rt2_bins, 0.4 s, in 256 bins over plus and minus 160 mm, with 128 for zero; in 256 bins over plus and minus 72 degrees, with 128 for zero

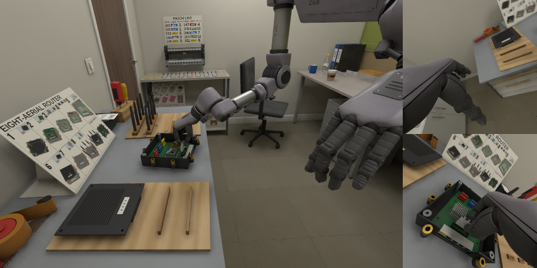R 456 -303 921, 4 -4 -100, 75 -66 6, 2, tips 15 38 123, 21 55 126, 5 54 125, -12 43 56, -28 40 51. L 470 280 1173, 0 0 -100, -97 26 0, 96, tips 15 12 123, 26 -105 124, 5 -106 125, -16 -106 122, -40 -102 103. Base. Camera 796 379 1366, -47 -74 -47, -83 55 -3

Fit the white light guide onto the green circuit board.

0 127 128 112 129 128 128 255 128 128 128 128 127 127 128 128 128 128 128 128 128 128 128 128 128 128 128 128 128 0 128 128 128 128 128 128 128 128 128 128 128 128 128 128 128 128 128 128
